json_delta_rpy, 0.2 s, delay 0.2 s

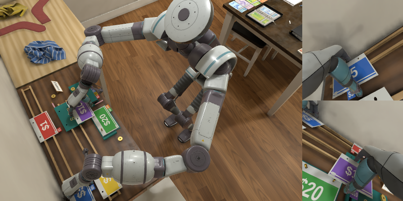R 763 -152 68, 2 0 -100, 100 -7 2, 68, tips 21 -2 154, 21 117 155, 9 55 79. L 987 214 23, 1 0 -100, -99 10 -1, 78, tips 21 10 153, 21 -123 155, 9 -54 92. Camera 874 633 1218, -34 -43 -83, -80 60 1

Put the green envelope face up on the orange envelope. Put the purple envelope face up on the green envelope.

{"right": {"position": {"x": -25.7, "y": 37.7, "z": -0.2}, "grip": 0.44}, "left": {"position": {"x": -0.1, "y": 0.1, "z": 0.0}, "grip": 0.67, "index": {"index_x": 0.6, "index_y": -1.5, "index_z": -0.9}}}
